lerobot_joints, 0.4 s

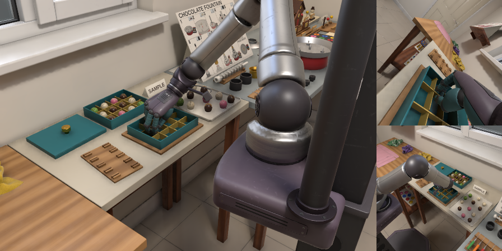R joints 62 57 36 101 26 43 -143, 482 -115 783, 27 12 -96, 17 97 16, 0, tips 14 42 123, 23 52 125, 6 53 124, -9 38 59, -20 38 54. Torso joints 632. Camera -114 718 1430, 42 -74 -52, -86 -50 2
{"j1.pos": 62.0, "j2.pos": 57.2, "j3.pos": 35.6, "j4.pos": 100.6, "j5.pos": 26.2, "j6.pos": 43.0, "j7.pos": -143.1, "grip.pos": 0, "thumb_x.pos": 14.2, "thumb_y.pos": 42.0, "thumb_z.pos": 122.9, "index_x.pos": 23.1, "index_y.pos": 51.6, "index_z.pos": 125.1, "middle_x.pos": 6.0, "middle_y.pos": 53.1, "middle_z.pos": 124.1, "ring_x.pos": -9.5, "ring_y.pos": 38.1, "ring_z.pos": 58.7, "little_x.pos": -20.2, "little_y.pos": 37.6, "little_z.pos": 54.0, "t1.pos": 631.6}

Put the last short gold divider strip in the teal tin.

{"j1.pos": 62.0, "j2.pos": 57.4, "j3.pos": 35.6, "j4.pos": 100.5, "j5.pos": 26.2, "j6.pos": 43.0, "j7.pos": -143.1, "grip.pos": 2, "thumb_x.pos": 14.5, "thumb_y.pos": 37.5, "thumb_z.pos": 123.2, "index_x.pos": 23.6, "index_y.pos": 56.0, "index_z.pos": 125.3, "middle_x.pos": 5.9, "middle_y.pos": 57.6, "middle_z.pos": 124.4, "ring_x.pos": -9.7, "ring_y.pos": 37.8, "ring_z.pos": 58.5, "little_x.pos": -20.0, "little_y.pos": 37.6, "little_z.pos": 54.0, "t1.pos": 631.5}
